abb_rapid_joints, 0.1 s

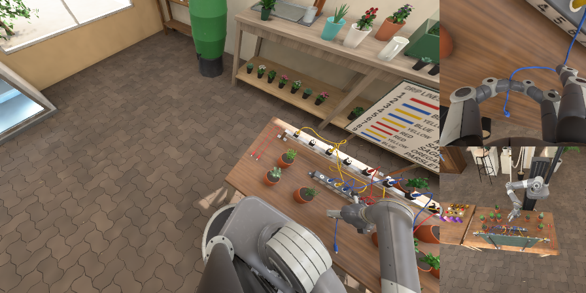R joints 109 110 88 132 111 -122 -49, 374 -262 51, 8 -6 -100, 38 -92 8, 0, tips 0 -17 159, 30 94 176, 0 2 160, -30 95 176. Torso joints 746. Base. Head 35 61. Camera -6 194 858, 40 28 -87, 57 -82 0
MoveAbsJ [109.0,109.7,87.6,132.3,111.1,-122.0,-48.8], vmax, fine, tool0;
g_MoveTo 0.0;
Set_thumb [0.0,-16.9,158.9];
Set_index [30.3,94.4,176.2];
Set_middle [0.0,2.1,159.5];
Set_ring [-30.3,95.0,176.0];
Set_torso [746.1];
Set_base [0.0,0.0,0.0];
Set_head [35.1,60.8];

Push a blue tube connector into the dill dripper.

MoveAbsJ [109.0,110.5,85.7,132.0,106.9,-118.2,-51.4], vmax, fine, tool0;
Set_thumb [0.0,-1.4,148.8];
Set_index [30.3,95.0,176.4];
Set_middle [0.0,-19.9,143.0];
Set_torso [745.0];
